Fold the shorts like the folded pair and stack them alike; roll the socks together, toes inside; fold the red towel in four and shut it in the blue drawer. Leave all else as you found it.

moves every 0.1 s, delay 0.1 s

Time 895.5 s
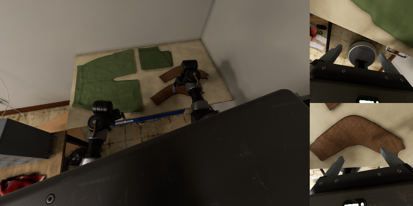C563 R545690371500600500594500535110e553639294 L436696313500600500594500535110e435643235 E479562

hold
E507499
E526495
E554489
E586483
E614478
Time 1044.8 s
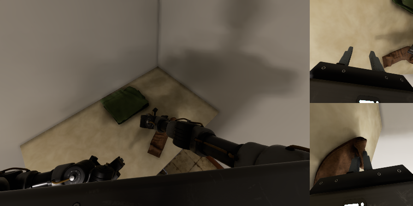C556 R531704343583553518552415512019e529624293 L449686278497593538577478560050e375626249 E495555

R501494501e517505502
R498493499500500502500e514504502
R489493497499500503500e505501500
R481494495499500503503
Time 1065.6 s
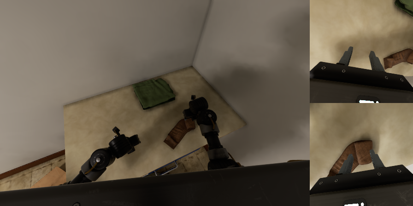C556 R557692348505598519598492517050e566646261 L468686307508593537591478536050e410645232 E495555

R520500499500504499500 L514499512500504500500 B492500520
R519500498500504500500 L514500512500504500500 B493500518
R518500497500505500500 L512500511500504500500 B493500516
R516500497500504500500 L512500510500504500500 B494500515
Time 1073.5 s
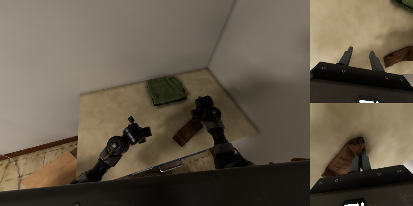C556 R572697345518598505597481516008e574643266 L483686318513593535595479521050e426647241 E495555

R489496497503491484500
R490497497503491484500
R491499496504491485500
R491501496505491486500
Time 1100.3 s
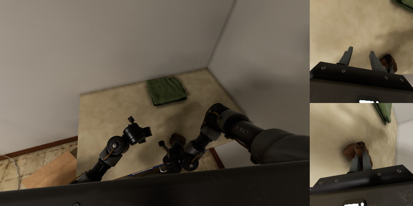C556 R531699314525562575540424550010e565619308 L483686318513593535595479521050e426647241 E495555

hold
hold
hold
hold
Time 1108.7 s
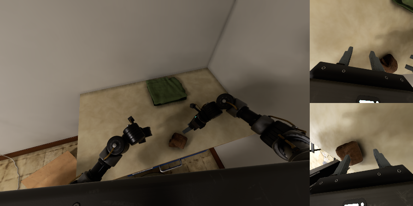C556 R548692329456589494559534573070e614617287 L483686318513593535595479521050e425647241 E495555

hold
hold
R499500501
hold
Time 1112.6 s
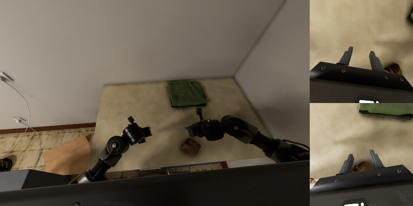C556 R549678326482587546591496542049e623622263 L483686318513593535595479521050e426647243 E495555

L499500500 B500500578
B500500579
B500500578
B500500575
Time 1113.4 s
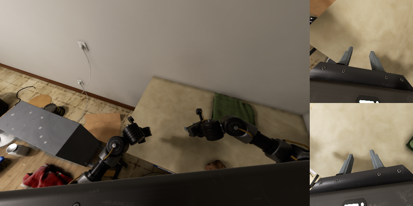C556 R549678326483587546591496542049e623622263 L483686318513593535595478521050e426647242 E495555

B500500539
L501500499 B500500528
R501500499 B500500517
L502499500
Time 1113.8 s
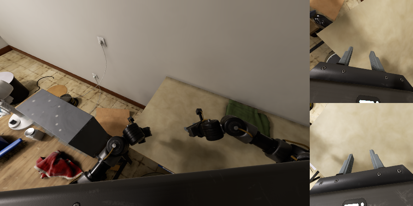C556 R549678326483587546591496542049e623622265 L483686318513593535595479521050e426647241 E495555

hold
hold
hold
L499500500
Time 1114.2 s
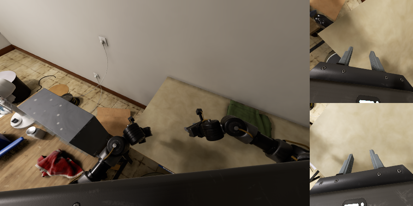C556 R549678326482587546591496542049e622622266 L483686318513593535595479521050e425647241 E495555

hold
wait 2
E504500
E523501
E553503
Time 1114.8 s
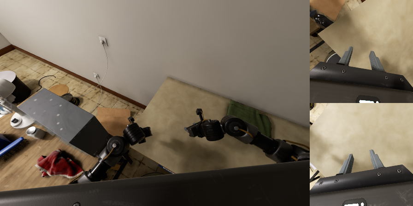C556 R550678326483587547591496542049e622622265 L483686318513593535595479521050e425647242 E495555

E588506
E614507
E626508
E622508
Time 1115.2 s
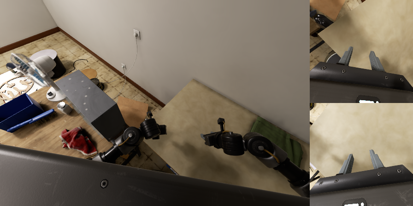C557 R576678306498587550599496512049e627621226 L511685318523593529597479491050e433647263 E513556

E601507
E568504
hold
hold
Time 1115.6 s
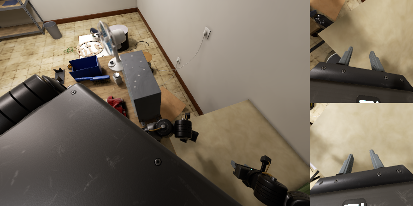C559 R603677261521587545594496465049e611621166 L550685302534593515582479447050e456646290 E540558

hold
hold
hold
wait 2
B498500505
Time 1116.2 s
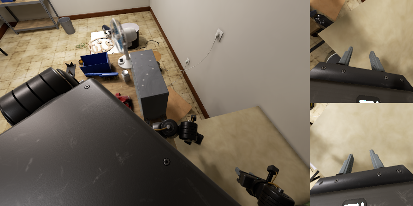C559 R604677258522587544592496462049e609621163 L552685301534593514580479445050e457646291 E542558

B495500517
B490500533
R498499501 B485499547
L497499500 B481499558
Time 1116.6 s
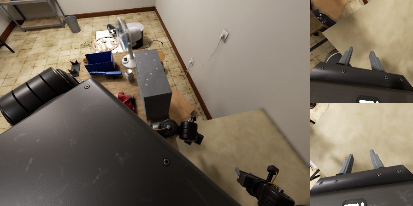C559 R603677258522587544592496462049e608621163 L552685301534593514581479445050e457646291 E542558

B478499566
B477499570
L500500500 B477498572
B478498571
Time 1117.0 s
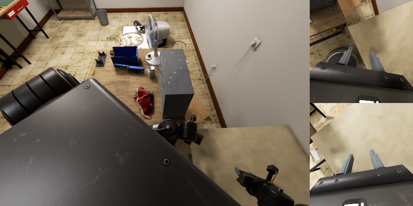C559 R604677258522587544592496462049e609621163 L552685301534593514580478445050e458646290 E542558

B480499563
B482499553
B486499543
L501500499 B491499529
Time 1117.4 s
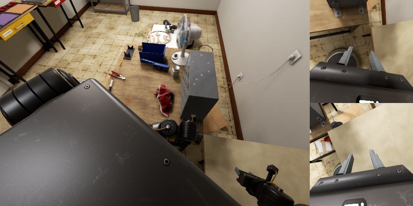C559 R604677258522587544592496462049e609621163 L552685301535593514580478445050e457646290 E542558

B496500513
R502501500 L503501500
hold
hold
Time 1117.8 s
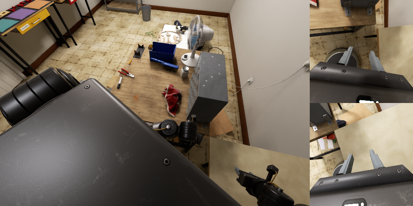C559 R604677258522587544592496462049e609621163 L553685301535593514580478445050e458646291 E542558

L499499500
R499499499
hold
hold
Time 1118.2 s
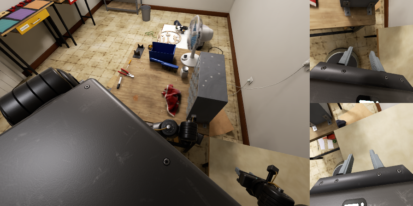C559 R604677258522587544592496462049e609621163 L553685301534593514580479445050e458646291 E542558

E499500
E485498
E460494
E435490
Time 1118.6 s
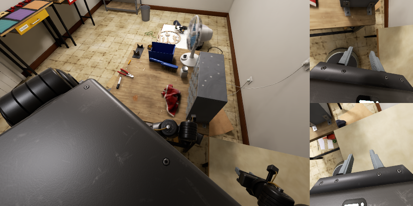C558 R603677259522587545593496463049e610621164 L551685301534593515581479446050e457646290 E541558

E424489
E437491
hold
hold
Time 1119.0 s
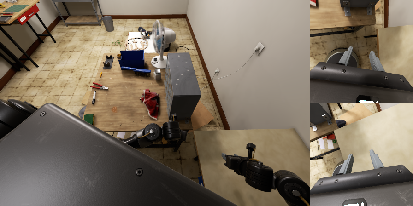C556 R591678286509587549599496490049e624621197 L530685313529593523593479470050e442647276 E525556

hold
hold
hold
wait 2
R489501495500502501500 L493499507502501501500
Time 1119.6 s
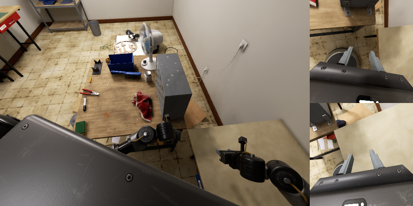C556 R588678292506587549600496496049e625622205 L525686315527593525595479476050e439647273 E522555

R478502491499505502500 L486497514503502502500
R469504487498507503500 L480496520505502503500
R467503487499507504500 L478497521505502503500
R463504485499508504500 L476496525506503504500
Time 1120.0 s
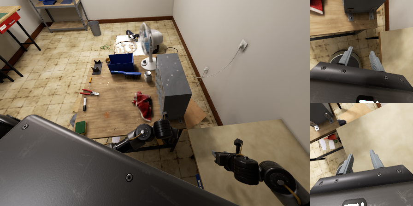C556 R580679289506588548599498490049e621625205 L520685320526592528595482473050e436647274 E522555

R461505484498508505500e470522502 L475495525506503504500
R460505483498509505500e463525500 L474495527506503505500
R461505484498509504500e463522496 L474496526506503504500
R462506484498508504500e471516498 L476496525506503504500
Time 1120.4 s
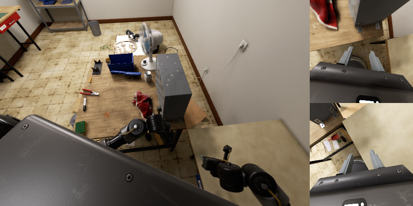C556 R565681282506589546597505478049e609634205 L510683330522591535594490468050e430646278 E522555

R464505485498507504500e479511503 L477495523506503504500
R470504487499507504500e483507505 L481496521505503503500
R474503489499506503500e486506505 L483497518504502503500
R484502493499503502500e492504503 L490499510
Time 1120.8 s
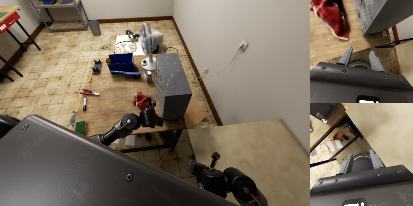C556 R550683276505590543594510467049e599640206 L501681340519589542593498463050e424644281 E522555

L496499504501500501500
hold
R501501500500500500500
hold
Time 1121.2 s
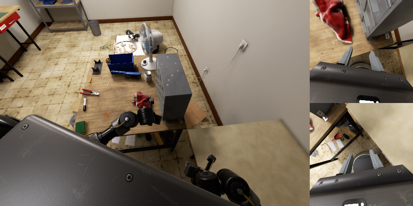C556 R546683274505591542593511465049e597641206 L498681343518588543593500462050e422643283 E522555

hold
hold
B500500504
B500500515
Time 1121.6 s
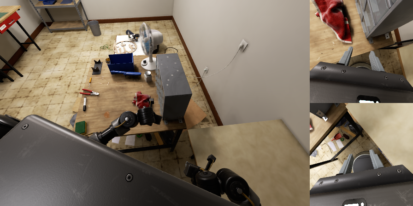C556 R546683274505591542593511465049e597640207 L498681343518588543593500462050e422643283 E522555

B500500531
R499499501 L499500500 B500500547
L498500500 B500500559
L498500500 B500500567
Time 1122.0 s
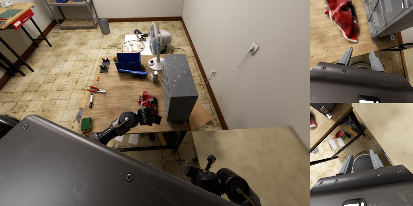C556 R546683275505591542593511465049e596640207 L498681343517588543593500462050e421643283 E522555

R499500500 B500500569
B500500567
B500500562
B500500552
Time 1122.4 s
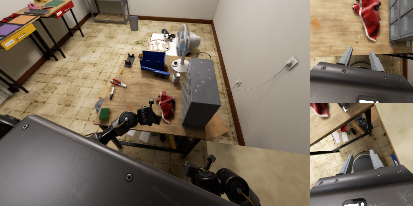C556 R546683275505591542593511465049e597641207 L498681343518588543593500462050e422644282 E522555

B500500538
B500500523
R501500499 L501500500 B503500508
L502500500 B513500500
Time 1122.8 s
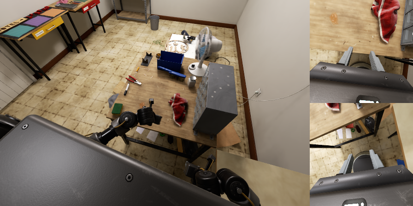C556 R546683274505591542593511465049e597641206 L498681342518588543593500462050e422644282 E522555

B528500498
B543500499
B551500499
B551500500
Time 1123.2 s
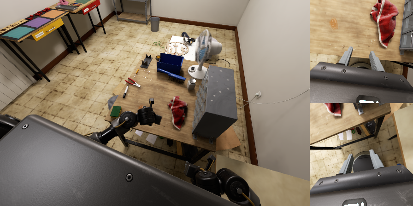C555 R546683275505590542593511465049e598641211 L498680343518588544593500462050e423643287 E522555

B544500500
B531500500
B514500500
L498497495
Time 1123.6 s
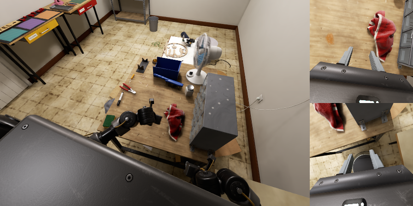C556 R545684274505591541593511465049e596640205 L498681342517589543593500462050e421643281 E522555

hold
hold
hold
hold
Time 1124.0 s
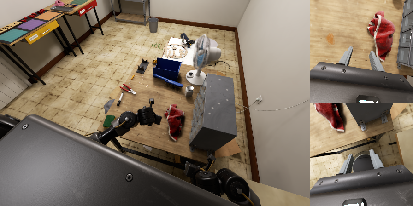C556 R546683275505591542593511465049e597641208 L498681343518588543593500462050e422644284 E522555

hold
hold
hold
hold
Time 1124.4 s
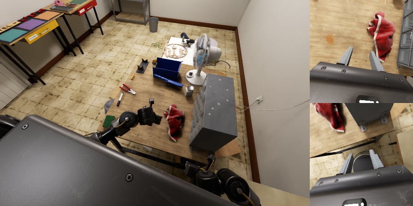C556 R546683274505591542593511465049e597640206 L498681343518588543593500462050e422643283 E522555

hold
E493501
E471504
E443508
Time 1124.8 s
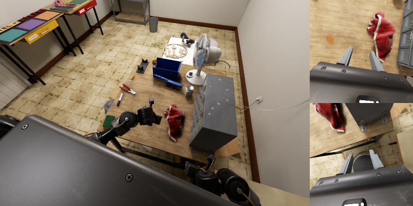C556 R545683275505591542593511465049e597640207 L497681342517588543593500463050e421643282 E522555

E422510
E422510
E443508
hold
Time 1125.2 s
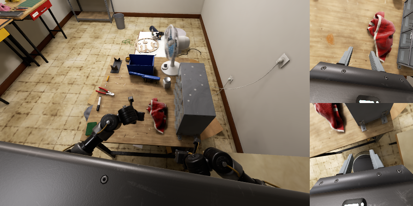C558 R529682288492591542599511495049e599640239 L463680338503588547600500493050e409643257 E504557

hold
hold
hold
hold
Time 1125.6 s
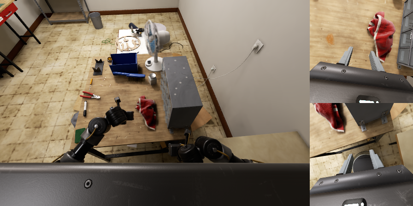C559 R525682290489591541599511502049e598639246 L455680335500588547600500500050e407642251 E500558

hold
R493504507500498499500 L500504510499500497500
R486509514501495497500 L500508520499500494500
R482512519501493496500 L499511526498500492500
R480513522501492496500 L498511530498501491500
